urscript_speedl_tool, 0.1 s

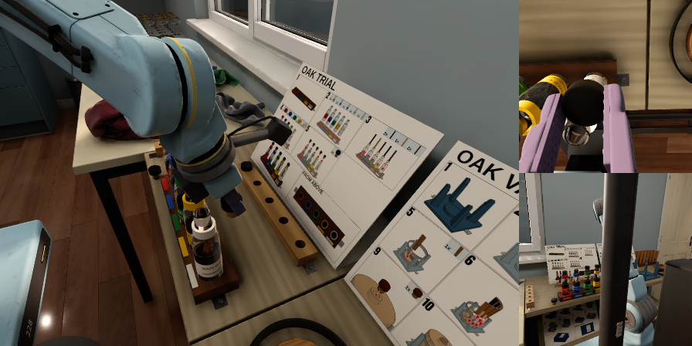R -30 277 298, 30 94 18, 54 -1 -84, 30. Base. Camera 477, 1 60 80, 100 -1 0

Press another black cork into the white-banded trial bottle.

speedl(in_tool([-0.095, -0.055, -0.047, -0.06, -0.08, 0.27]), a=5)
rq_move(249)
set_base([0.000, 0.000, 0.00])
